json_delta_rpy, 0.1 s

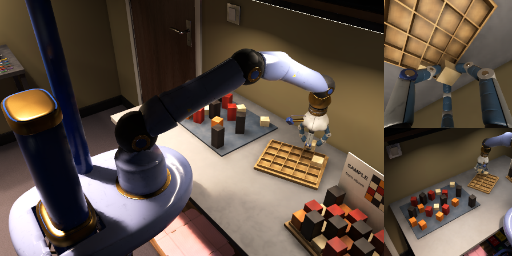R 683 -135 77, 11 5 -99, 91 40 12, 36, tips 0 -24 145, 24 12 146, -25 12 146. Base. Camera -231 -653 817, 48 67 -57, 80 -60 -2

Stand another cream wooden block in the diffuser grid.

{"arm": {"position": {"x": -0.1, "y": 0.9, "z": -5.4}, "rotation": {"roll": 0.0, "pitch": 0.0, "yaw": 0.5}, "grip": 0.15}}
